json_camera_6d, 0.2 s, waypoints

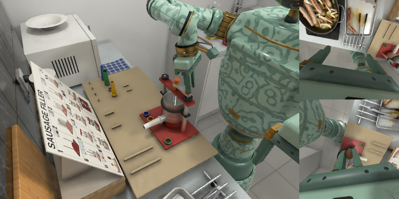R 138 -45 662, 19 80 58, -49 58 -64, 20. L 229 142 314, 1 74 67, -48 -58 65, 110. Base. Camera 730, -1 -74 -67
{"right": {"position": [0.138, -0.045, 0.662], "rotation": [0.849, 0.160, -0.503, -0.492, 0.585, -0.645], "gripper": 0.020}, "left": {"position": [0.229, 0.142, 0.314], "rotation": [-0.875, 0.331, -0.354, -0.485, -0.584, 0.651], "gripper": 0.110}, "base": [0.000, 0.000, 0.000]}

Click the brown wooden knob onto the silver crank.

{"right": {"position": [0.139, -0.042, 0.664], "rotation": [0.849, 0.161, -0.503, -0.493, 0.586, -0.643], "gripper": 0.000}, "left": {"position": [0.228, 0.142, 0.314], "rotation": [-0.875, 0.331, -0.355, -0.485, -0.584, 0.651], "gripper": 0.110}, "base": [0.000, 0.000, 0.000]}
